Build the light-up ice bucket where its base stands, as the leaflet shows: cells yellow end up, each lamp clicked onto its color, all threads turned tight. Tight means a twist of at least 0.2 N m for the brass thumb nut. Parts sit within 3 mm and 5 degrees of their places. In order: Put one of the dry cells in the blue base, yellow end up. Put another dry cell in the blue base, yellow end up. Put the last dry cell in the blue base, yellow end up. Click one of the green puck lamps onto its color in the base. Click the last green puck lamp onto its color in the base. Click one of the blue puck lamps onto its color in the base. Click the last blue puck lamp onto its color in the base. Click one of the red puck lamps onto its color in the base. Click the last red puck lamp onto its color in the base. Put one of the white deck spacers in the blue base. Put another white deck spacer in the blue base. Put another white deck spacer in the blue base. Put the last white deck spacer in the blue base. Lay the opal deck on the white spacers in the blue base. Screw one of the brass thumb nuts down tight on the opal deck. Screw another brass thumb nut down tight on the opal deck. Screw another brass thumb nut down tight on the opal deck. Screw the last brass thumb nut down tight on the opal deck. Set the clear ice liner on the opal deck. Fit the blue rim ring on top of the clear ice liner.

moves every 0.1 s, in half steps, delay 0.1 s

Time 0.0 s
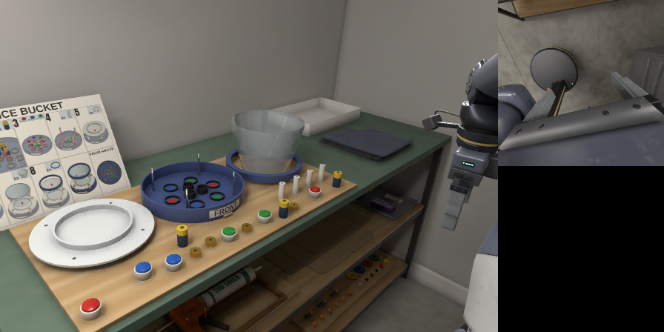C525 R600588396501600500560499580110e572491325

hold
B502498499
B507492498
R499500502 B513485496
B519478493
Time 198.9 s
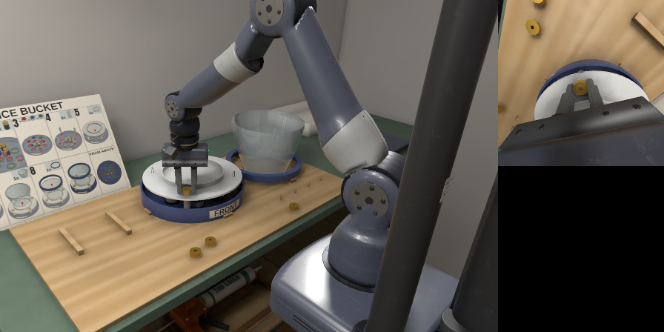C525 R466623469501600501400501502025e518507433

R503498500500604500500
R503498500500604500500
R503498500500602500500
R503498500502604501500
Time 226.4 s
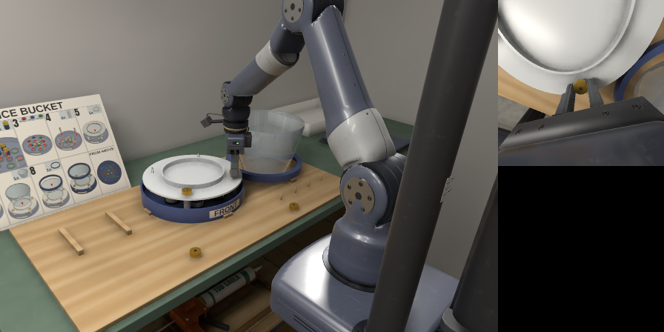C525 R497623498500600501495499600026e532506446

hold
R501504498500544500500
R501504498500588500500
R501504498500602500500
R502504501500606500500
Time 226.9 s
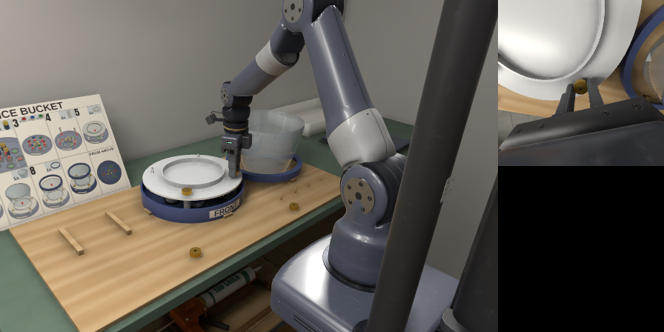C525 R497623498500600500535499594026e532506446

R502504501500606500500
R502504501500604500500
R502504501500606500500
R502504501500606500500
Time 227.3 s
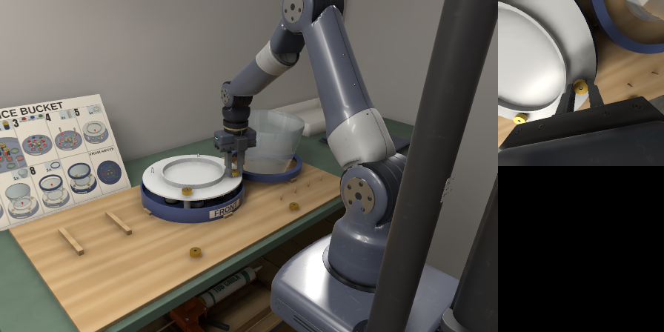C525 R496623498500600500591500541026e532506446

R502504501502606501500
R502504501502604501500
R502504501500604500500
R502504501500606500500
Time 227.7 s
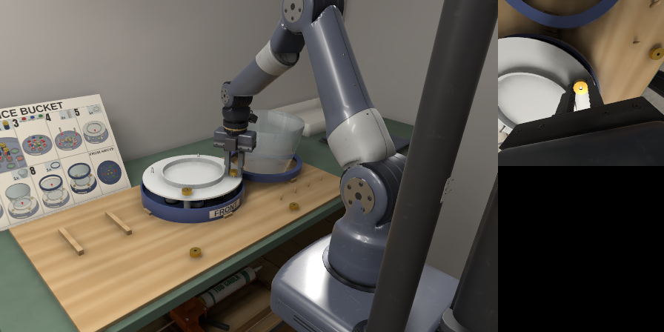C525 R496623498500600501593500463026e532506446

R503504500500606500500
R504504501500606500500
R504504501501608498500
R504504501501606498500
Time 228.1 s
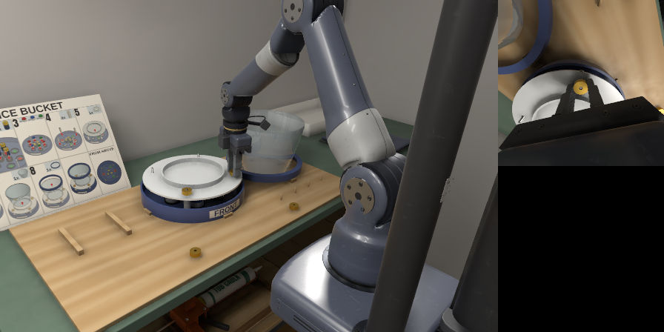C525 R496623498500600501538501408026e532506446

R504504501500604500500
R504504501500606500500
R504504501501604498500
R503504500501598498500
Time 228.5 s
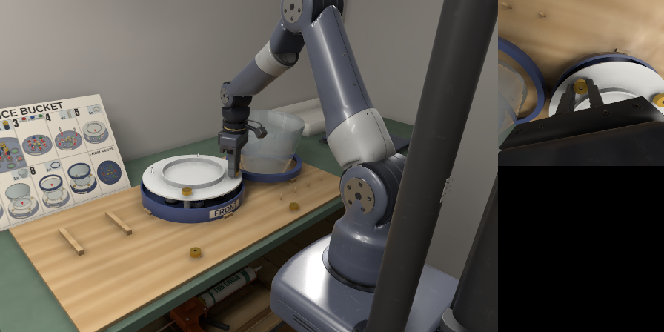C525 R496623498501600501452501412026e532506446

R503504500500562500500
R503504500500524500510
R503504500501504498505
R503502500
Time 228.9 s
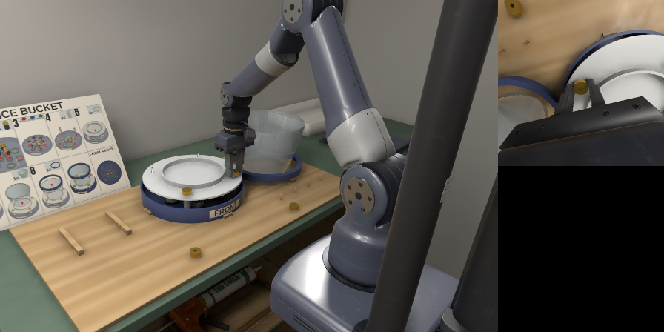C525 R496623498501600501430501428034e532506446

hold
R503498500500492500500
R503498500500456500500
R501498498500418500500
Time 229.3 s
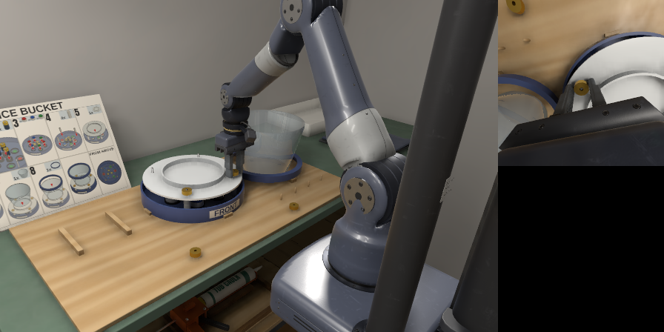C525 R497624498501600501435502424031e532507447

R501498498500402500500
R501500498500398500500
R503500500499396502500
R503498500499396502500
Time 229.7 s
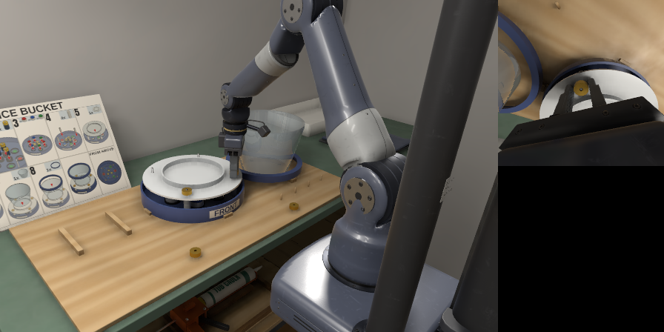C525 R497624498501600501504501400031e532506446

R500498500500400500500
R498500499500398500500
R501500498500398500500
R503498500500398500500
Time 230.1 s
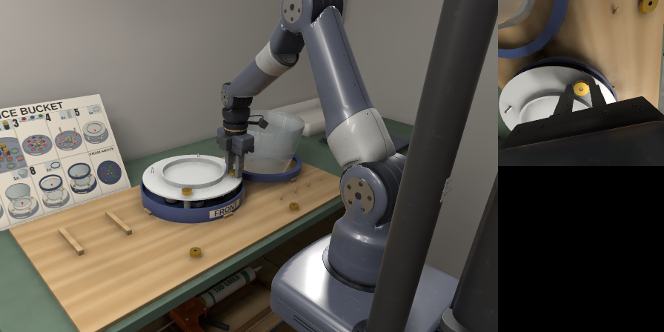C525 R496624498500600501573501432031e532506446

R501498498500398500500
R501500498500396500500
R501500498500396500500
R503498500500398500500
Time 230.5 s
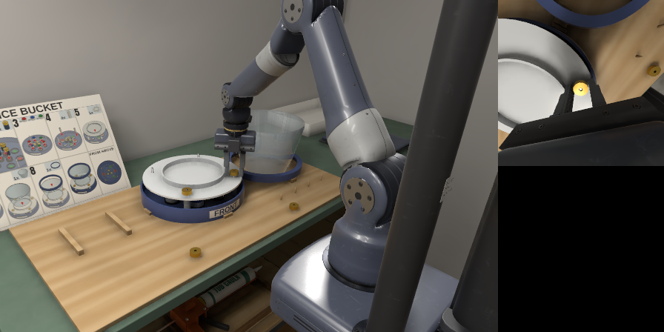C525 R497624498500600501600500504031e532506446

R503498500500398500500
R501498498500398500500
R501500498500396500500
R501500498500398500500
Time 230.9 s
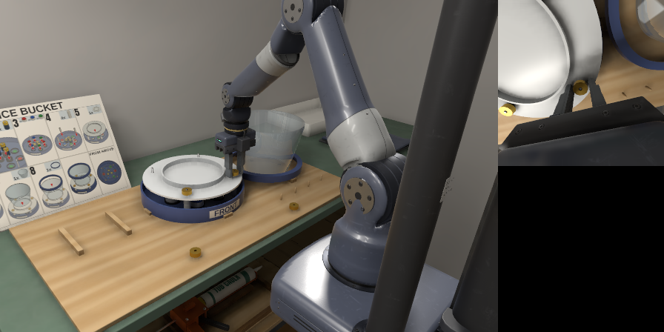C525 R497623498500600500568500573031e532506447

R501498498500398500500
R501498498500398500500
R502498501500398500500
R502500501501398498500
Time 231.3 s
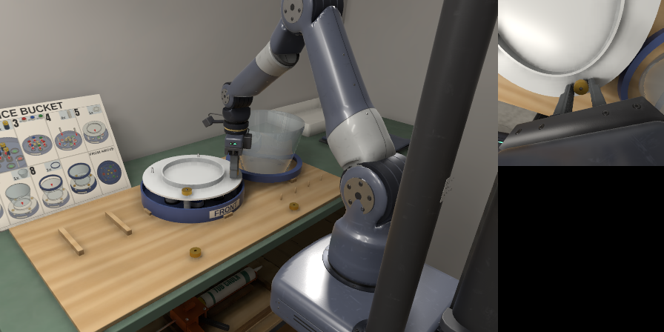C525 R497623498500600500497500600031e532506447

R503500500500398500500
R501498498500398500500
R501498498500398500500
R501498498500396500500
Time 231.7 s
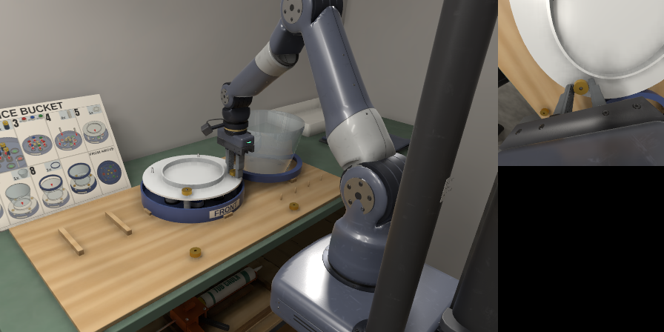C525 R497623498501600500427500568031e532507447

R503500500500400500500
R503500500500398500500
R501498498500396500500
R500498500500404500470
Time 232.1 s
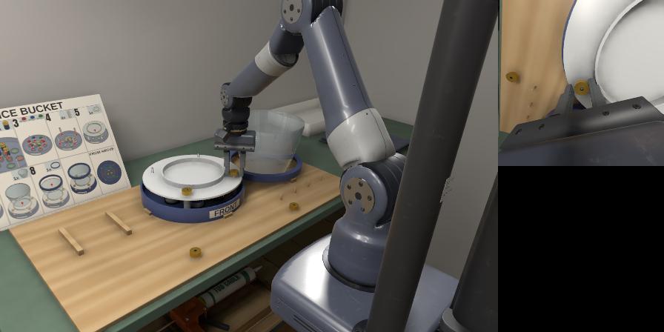C525 R497624498501600501400501498031e532507447

R500498500500434500500
R503500500500470500500
hold
R503500500500498500500
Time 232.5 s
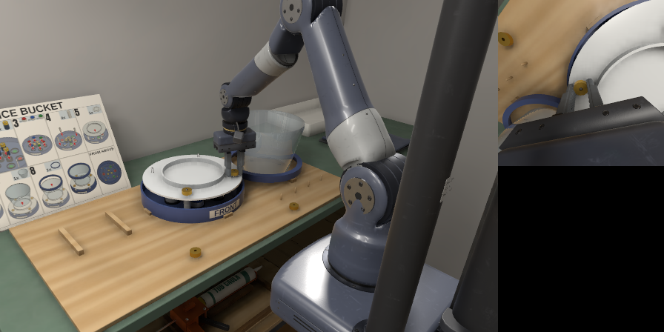C525 R496623498501600501409502458024e532507446

hold
hold
R503500500500544500500
R503500500500588500500
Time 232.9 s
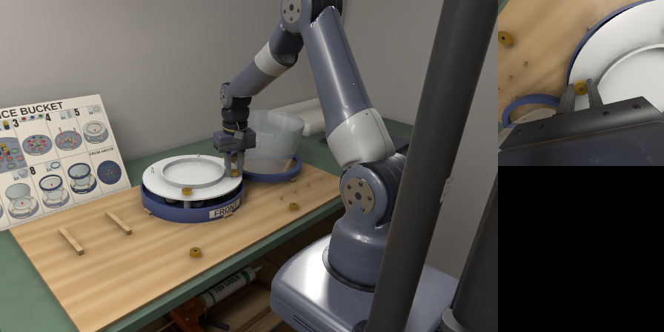C525 R496623498501600501408502461024e532507446

R503500500500604500500
R503500500502604501500
R503500500502602501500
R503500500500602500500
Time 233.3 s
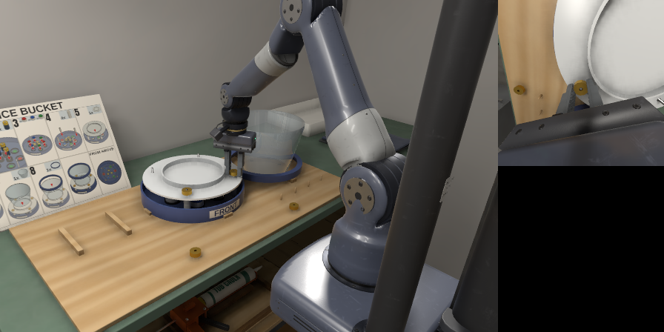C525 R496623498501600501407501537024e532507447

R503500500500602500500
R503500500500604500500
R503500500500604500500
R503498500500602500500
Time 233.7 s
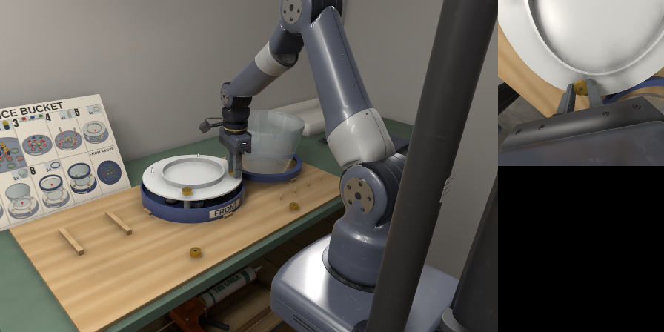C525 R496624498501600500461500592024e532507447

R503498500500604500500
R503498500501602498500
R503498500501602498500
R503498500500604500500
